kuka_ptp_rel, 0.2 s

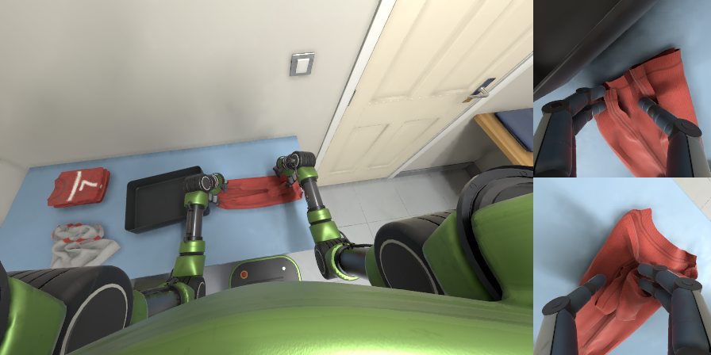R joints -3 1 96 -155 67 -40, 516 -153 861, -4 0 -100, -76 -65 3, 44, tips 0 -31 145, 12 30 146, -12 30 146. L joints -5 -5 100 21 -63 146, 480 153 846, -4 0 -100, 82 -57 -4, 45, tips 0 31 146, 12 -31 147, -12 -30 147. Torso joints 716. Base. Head -8 62. Camera 97 -9 1703, 46 -7 -88, -14 -99 0

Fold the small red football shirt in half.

R: PTP_REL {A1 0.02, A2 0.05, A3 -0.04, A4 0.01, A5 0.01, A6 -0.02}
R: GRIP(44.3)
L: PTP_REL {A1 0.07, A2 0.07, A3 -0.04, A4 0.03, A5 -0.04, A6 -0.06}
L: GRIP(44.9)
